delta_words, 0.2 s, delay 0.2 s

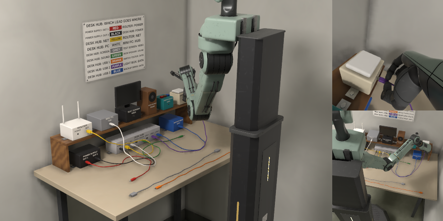R 129 807 2585, -21 95 22, 68 -2 73, 0, tips 22 42 128, 27 68 131, 8 55 75, -13 52 67. Base. Camera 1760, 0 32 95, 100 0 0

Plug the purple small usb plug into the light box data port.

R left 4 away 2 tipaway 0 open 1t504522487i502479485m500500500r500500500
